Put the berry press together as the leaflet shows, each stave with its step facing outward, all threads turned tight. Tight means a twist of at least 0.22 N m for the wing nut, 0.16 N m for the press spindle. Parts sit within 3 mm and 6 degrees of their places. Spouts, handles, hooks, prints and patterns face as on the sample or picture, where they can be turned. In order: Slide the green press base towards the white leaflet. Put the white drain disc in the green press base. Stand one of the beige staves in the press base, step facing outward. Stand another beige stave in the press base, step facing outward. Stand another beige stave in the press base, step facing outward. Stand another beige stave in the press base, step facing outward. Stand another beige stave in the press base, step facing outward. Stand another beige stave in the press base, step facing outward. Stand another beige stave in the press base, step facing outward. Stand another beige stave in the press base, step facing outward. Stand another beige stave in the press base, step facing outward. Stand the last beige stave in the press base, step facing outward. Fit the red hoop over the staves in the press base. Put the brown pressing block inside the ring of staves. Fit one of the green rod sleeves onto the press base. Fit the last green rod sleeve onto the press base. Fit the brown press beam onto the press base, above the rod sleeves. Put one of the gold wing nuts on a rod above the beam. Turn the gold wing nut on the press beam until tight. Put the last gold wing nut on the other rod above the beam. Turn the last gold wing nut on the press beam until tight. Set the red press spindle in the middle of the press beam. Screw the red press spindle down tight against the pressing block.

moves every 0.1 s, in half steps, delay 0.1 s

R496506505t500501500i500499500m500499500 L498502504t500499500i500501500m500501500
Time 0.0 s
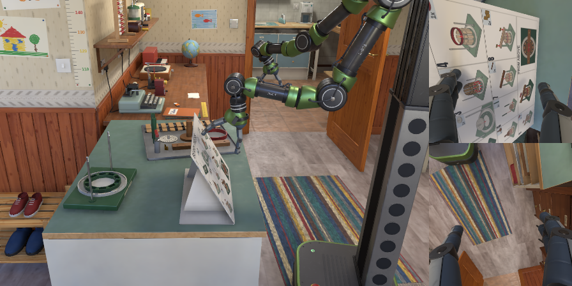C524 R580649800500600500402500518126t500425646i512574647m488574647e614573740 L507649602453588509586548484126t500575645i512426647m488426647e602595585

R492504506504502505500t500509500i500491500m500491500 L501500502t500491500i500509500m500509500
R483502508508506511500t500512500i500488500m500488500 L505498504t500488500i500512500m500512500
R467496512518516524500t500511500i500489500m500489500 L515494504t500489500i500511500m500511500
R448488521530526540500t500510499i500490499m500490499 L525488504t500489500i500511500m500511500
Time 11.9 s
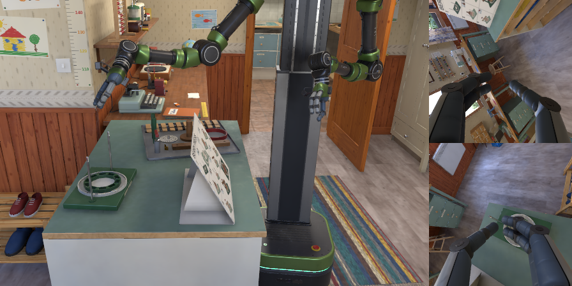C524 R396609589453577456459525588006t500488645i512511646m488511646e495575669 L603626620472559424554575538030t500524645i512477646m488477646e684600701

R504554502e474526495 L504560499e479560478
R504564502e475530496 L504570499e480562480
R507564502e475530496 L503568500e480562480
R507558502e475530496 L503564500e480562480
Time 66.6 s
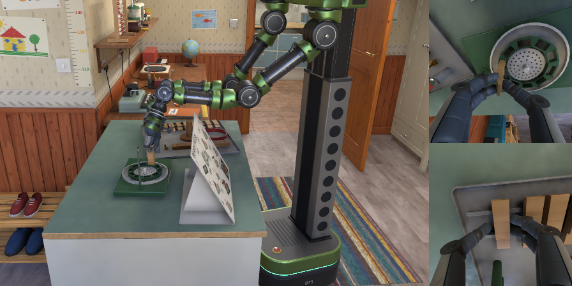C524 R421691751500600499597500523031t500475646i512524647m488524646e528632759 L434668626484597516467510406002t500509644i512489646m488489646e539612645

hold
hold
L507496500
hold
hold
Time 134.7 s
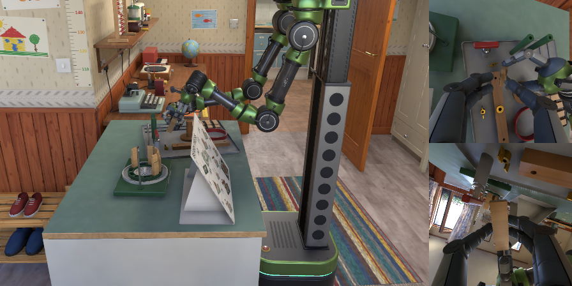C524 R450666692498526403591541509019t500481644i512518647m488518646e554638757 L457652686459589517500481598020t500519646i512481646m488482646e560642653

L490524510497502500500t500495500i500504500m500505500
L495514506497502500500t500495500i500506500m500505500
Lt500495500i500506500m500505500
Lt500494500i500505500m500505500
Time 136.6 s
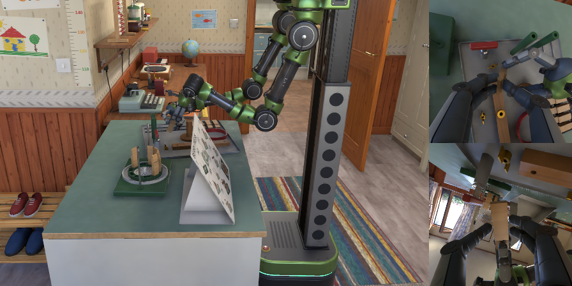C524 R450665693498526404591541509028t500477645i512522647m488522647e554638757 L455655686459590516501483599002t500510644i512490646m488490646e559641653

R505488554512496503500 L473448440503470490500
R509486568522494503500t500499501m500502500 L455438426504456485500
R513488580534492505500i500501500 L436438415504446482500
R516492588541492504500t500499500 L424444409504442479500
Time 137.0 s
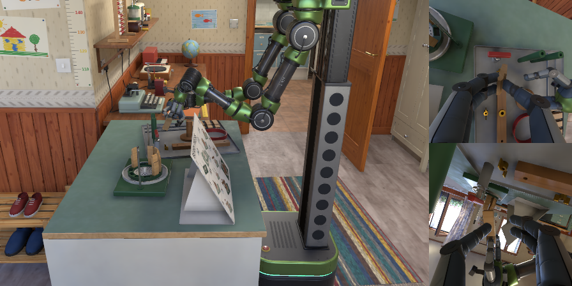C524 R451663703500536407590541516031t500476645i512524646m488524647e555639760 L449646674464593510479482596002t500510644i512490646m488490646e551638651

R521496592546492505500t500499500 L418452404506440481500
R524502592548494504500 L413460400506440481500
R528506591550496503500 L412466399504438482500
R530512590548498501500 L412472396503438480500
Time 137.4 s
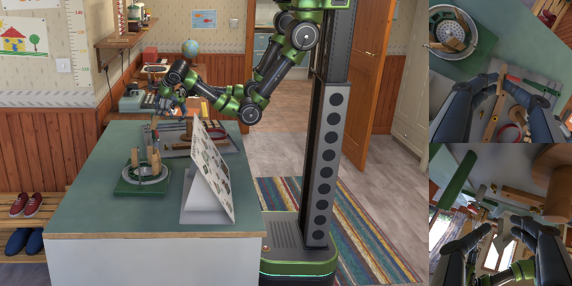C524 R454664718501559419588538529032t500475645i512524646m488524647e558640763 L434639657473596502446483582002t500510644i512490646m488490646e537630647

R532516589550500500500 L412478396503440480500
R533520588550502497500 L414486395503440480500
R535522586550504497500 L415494394504440482500
R536526585550508497500 L418504391504440482500
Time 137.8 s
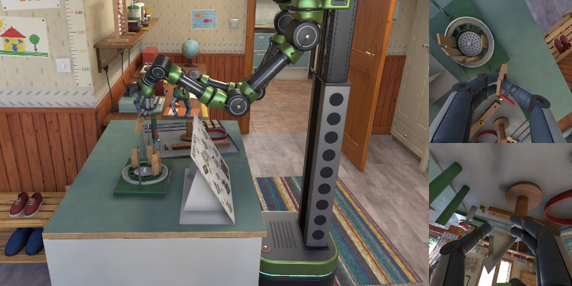C524 R459667733501579439588528538032t500475645i512524646m488524647e561641764 L420637640485599497420490558002t500510644i512490646m488490646e523618642

R538528584549510496500 L426520391504440482500
R537530582549514496500 L435536394503440480500
R537534580551516494500 L455558404503440480500
R539536578551518494500 L480580420503442480500
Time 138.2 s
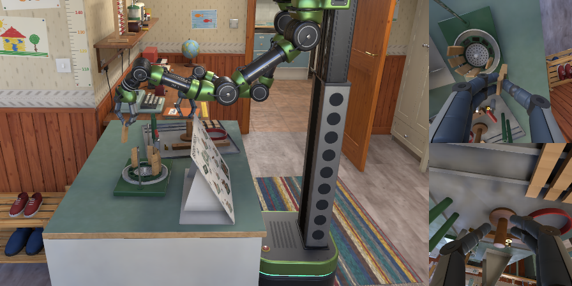C524 R464672745500592460591517538032t500475645i512524646m488524647e566642764 L409640624497600497405498532002t500510644i512490646m488490646e515607637

R539540576549522496500 L508590441504448485500
R537542572548524497500 L531590464502460489500
R532546563542522496500 L544578485500474493500
R527548550533518498500 L548562497
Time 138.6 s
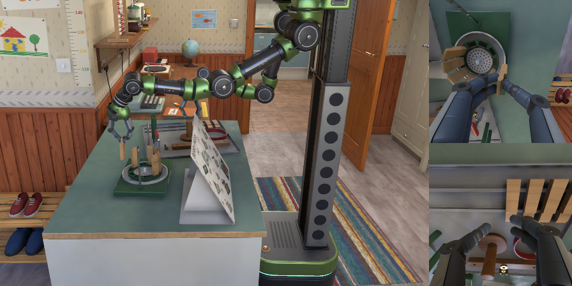C524 R469678757499599487595505530032t500475645i512524646m488524647e572644763 L409654614507600500400507504002t500510644i512490646m488490646e510598633

R518544534523514498500 L544546502t500475486m500523488
R512534519 L532530503
R506522508 L522518503
L514508502
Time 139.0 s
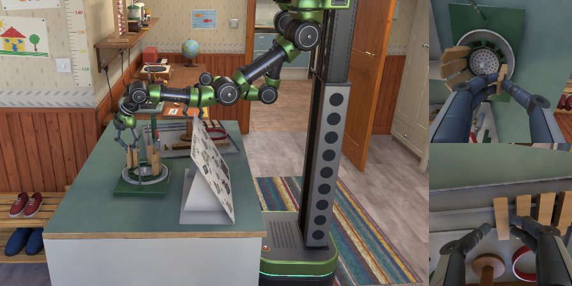C524 R472685763500600500597500523032t500475645i512524646m488524647e576645762 L414662613508600500400508500002t500510644i512490646m488490646e515606633

hold
R501504502 L510500503
hold
hold
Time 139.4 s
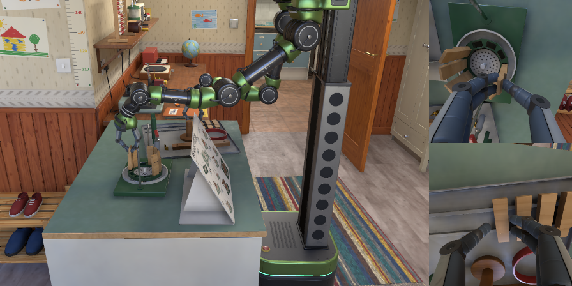C524 R472686763500600500597500522032t500475645i512524646m488524647e577645762 L415663613508600500400508500002t500510644i512490646m488490646e516607634

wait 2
L505498504500498500500
R502506503 L505500504
R502510503 L505500504502496499500
R501514502498498501500 L507502502500496497500
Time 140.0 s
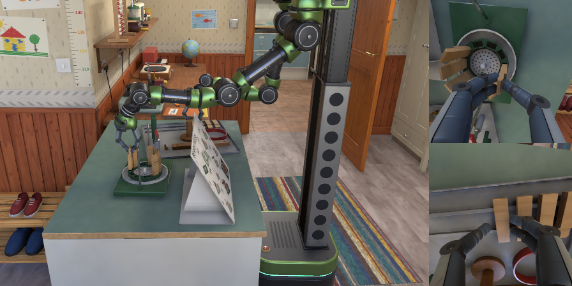C524 R472687763500600500597500522032t500475645i512524646m488524647e577645762 L415663613508600500400508499002t500510644i512490646m488490646e515607634

R501514502 L507502502500496497500
R501514502 L507502502500496497500
R498510501 L505502504
R494506499 L505504504
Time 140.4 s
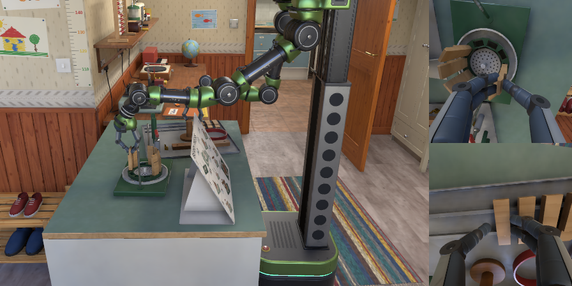C524 R472689763500600499597500523032t500475645i512524646m488524647e577645762 L415664613510599501401510497002t500510644i512490646m488490646e514605633

R490504500 L507504502500498500500
R489502498 L508506504
R489502498 L508506504
R489502498 L508506504
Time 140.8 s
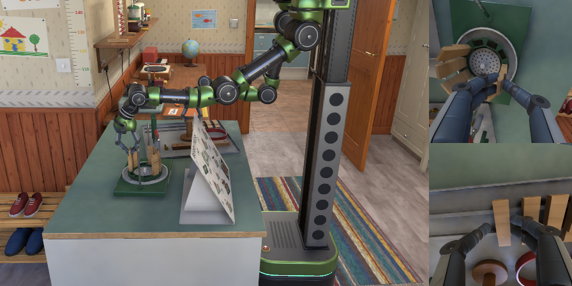C524 R470689763500600499597500523032t500475645i512524646m488524647e575645762 L415665613510599501401510496002t500510644i512490646m488490646e514605633

L508504504
L510504503
R503504500 L510504503
R504506502 L510506503
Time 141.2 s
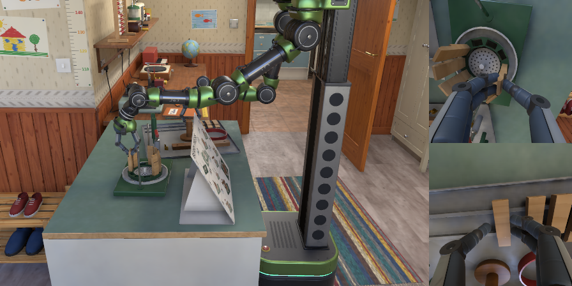C524 R468689762500600499597500523032t500475645i512524646m488524647e574645762 L415666613510599501401510496002t500510644i512490646m488490646e514605633

R507510502 L508506504
R505512504 L508506504
R504512502
R502510503 L510502503
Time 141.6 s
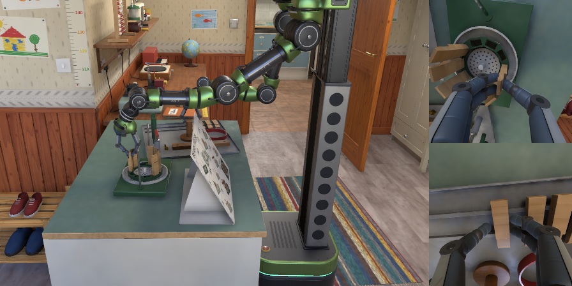C524 R469690762500600499597500523032t500475645i512524646m488524647e574645762 L415668613510599501401510496002t500510644i512490646m488490646e514605633

Lt500476487i500522489
hold
hold
R503502500
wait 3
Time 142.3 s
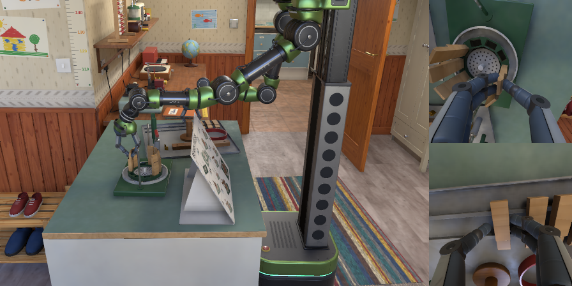C524 R469691762500600499597500523032t500475645i512524646m488524647e575645762 L415668613510599501401510496002t500510645i512490646m488490646e514605633

R502502503t500504500i500496500m500495500 Lt500481491i500516492m500518491
Rt500505500 Lt500493498i500506498m500506498
Rt500505500i500495500m500495500 Lt500501500i500499500m500499500
R502500503t500505500i500495500m500495500 Lt500502500i500498500m500498500
R502496503t500499500i500499500m500499500 L508490504t500503500i500497500m500497500
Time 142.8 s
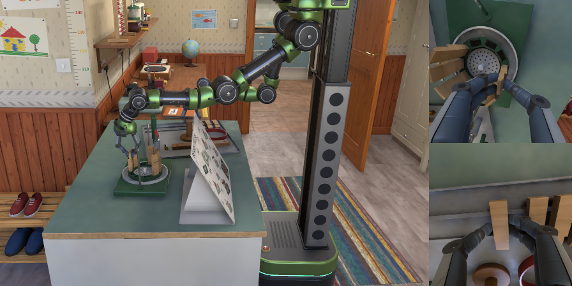C524 R469691762500600499597500523024t500479645i512521646m488520647e575645762 L415668613510599501401510496005t500511645i512489646m488489647e514605633

R503490500t500510496i500493498m500492497 L508480504t500504500i500496500m500496500
R503478500t500521490i500485494m500484493 L508462507494506499500t500511500i500490500m500490500
R503464500500498500500t500528486i500479491m500478491 L513448510489514498500
R502450499494494499500 L520436520480532497500
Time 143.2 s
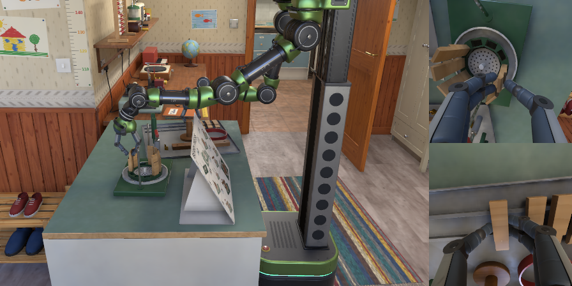C524 R469689762500600499597500523020t500481644i512519646m488519646e574645762 L415665613510599499401510498020t500519645i512482646m488482647e514605634

R502436496490488497500t500525488i500479491m500478491 L532432529469548496500
R502428489486484495500 L548432541462562493500
R500424480484482495500 L564434549457570492500i500499500
R500428467482480496500 L578438557456574491500
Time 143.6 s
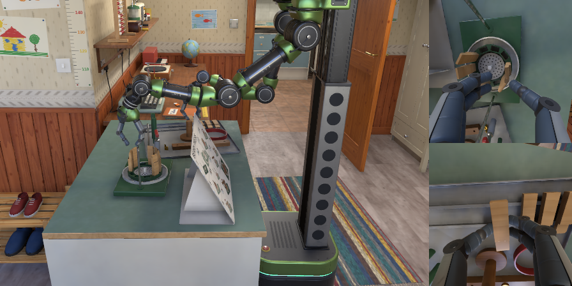C524 R469680761501600496596500528020t500482644i512519646m488519646e572644763 L418655616510598483402513518029t500524645i512478646m488478647e517610638

R499432456482478496500 L587444562454576492500
R501440444481478494500 L591454564454578489500
R499446436481478494500 L592462566454578489500
R500454430481478494500 L588472564456578488500
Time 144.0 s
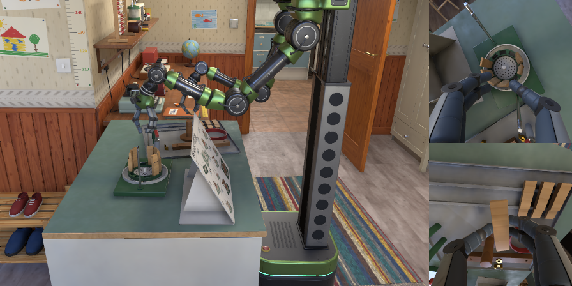C524 R468668753505599485591501541020t500482644i512519646m488519646e565642763 L433645626499588453422528555029t500524645i512477647m488477647e531625648

R498462427481478494500 L584480562456578488500
R498470424481478494500 L579488558458578487500
R498474421481480494500 L575494556458578487500
R497480420481480494500 L570498553458578487500
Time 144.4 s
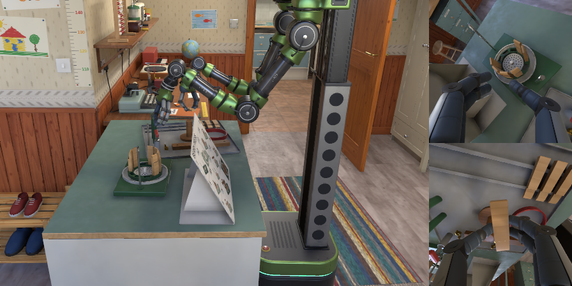C524 R468662742510597477586503550020t500482644i512519646m488519646e560641762 L444641634482577439449546573029t500524645i512477647m488477647e541632653

R498484417481480494500 L569502548459578488500
R498488417481478494500 L568506547460580487500
R499490416481478494500 L568510544462580489500
R498492417479478496500 L567512542462580489500
